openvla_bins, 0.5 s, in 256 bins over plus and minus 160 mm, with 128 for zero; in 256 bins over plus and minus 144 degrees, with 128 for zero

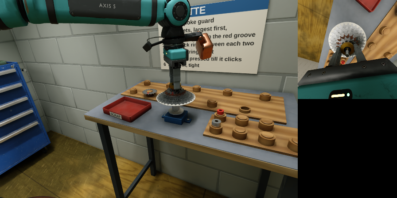R 91 -55 601, 9 91 41, -13 -40 91, 39. Base. Camera 351, -10 -91 -41

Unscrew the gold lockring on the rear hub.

128 128 128 123 80 106 68 128 128 128
